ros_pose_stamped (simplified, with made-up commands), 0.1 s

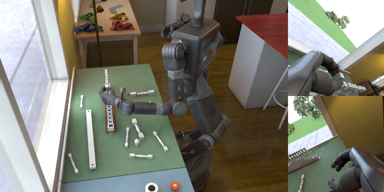R 370 -294 1077, -22 84 -50, 97 25 0, 24, tips 15 27 124, 24 66 125, 6 66 125, -10 40 66, -22 39 59. L 333 427 999, 71 -70 -6, -70 -71 0, 10, tips 15 -35 124, 23 -61 125, 6 -60 125, -10 -42 56, -22 -42 51. Base. Camera -608 1332 1893, 48 -65 -59, -81 -59 0
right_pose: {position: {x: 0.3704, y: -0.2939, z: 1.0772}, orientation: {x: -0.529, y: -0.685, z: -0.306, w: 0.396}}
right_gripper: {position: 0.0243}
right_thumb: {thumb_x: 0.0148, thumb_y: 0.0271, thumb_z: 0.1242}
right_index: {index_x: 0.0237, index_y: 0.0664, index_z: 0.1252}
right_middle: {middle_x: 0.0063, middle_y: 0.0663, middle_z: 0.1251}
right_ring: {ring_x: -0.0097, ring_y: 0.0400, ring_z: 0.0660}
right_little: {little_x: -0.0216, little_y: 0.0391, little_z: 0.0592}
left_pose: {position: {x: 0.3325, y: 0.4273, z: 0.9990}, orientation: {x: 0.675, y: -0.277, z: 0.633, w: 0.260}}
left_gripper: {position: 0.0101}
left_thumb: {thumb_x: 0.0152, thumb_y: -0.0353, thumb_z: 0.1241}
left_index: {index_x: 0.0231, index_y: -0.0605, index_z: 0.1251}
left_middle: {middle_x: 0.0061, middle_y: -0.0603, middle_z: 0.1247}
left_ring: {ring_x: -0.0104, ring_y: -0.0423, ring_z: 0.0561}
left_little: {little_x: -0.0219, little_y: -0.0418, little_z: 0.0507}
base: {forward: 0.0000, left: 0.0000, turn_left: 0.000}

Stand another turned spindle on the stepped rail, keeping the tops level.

right_pose: {position: {x: 0.3703, y: -0.2939, z: 1.0772}, orientation: {x: -0.529, y: -0.685, z: -0.305, w: 0.396}}
right_gripper: {position: 0.0244}
right_thumb: {thumb_x: 0.0155, thumb_y: 0.0265, thumb_z: 0.1243}
right_index: {index_x: 0.0237, index_y: 0.0665, index_z: 0.1252}
right_middle: {middle_x: 0.0063, middle_y: 0.0666, middle_z: 0.1252}
right_ring: {ring_x: -0.0098, ring_y: 0.0400, ring_z: 0.0662}
right_little: {little_x: -0.0213, little_y: 0.0391, little_z: 0.0585}
left_pose: {position: {x: 0.3322, y: 0.4265, z: 0.9980}, orientation: {x: 0.677, y: -0.278, z: 0.632, w: 0.256}}
left_gripper: {position: 0.0000}
left_thumb: {thumb_x: 0.0171, thumb_y: -0.0557, thumb_z: 0.1166}
left_index: {index_x: 0.0217, index_y: -0.0507, index_z: 0.1216}
left_middle: {middle_x: 0.0062, middle_y: -0.0517, middle_z: 0.1205}
left_ring: {ring_x: -0.0106, ring_y: -0.0426, ring_z: 0.0558}
left_little: {little_x: -0.0215, little_y: -0.0418, little_z: 0.0507}
